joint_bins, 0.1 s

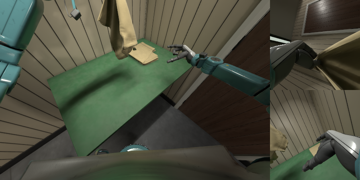R joints 58 60 -62 88 -15 12 153, 623 -244 234, 29 90 -33, 95 -22 24, 72, tips 15 -12 123, 15 105 123, 6 44 74. L joints 88 29 -49 80 109 -29 -75, 650 40 529, 79 -53 -29, 24 72 -65, 2, tips 18 -36 124, 21 -54 126, 5 -51 126. Torso joints 305. Base. Head -4 54. Camera 142 -5 550, 58 -4 -81, -7 -100 0

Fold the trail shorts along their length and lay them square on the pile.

144 129 114 123 120 140 136 189 128 128 128 128 128 128 128 128 128 123 127 136 127 138 116 117 0 128 128 128 128 128 128 128 128 128 128 128 128 128 128 128
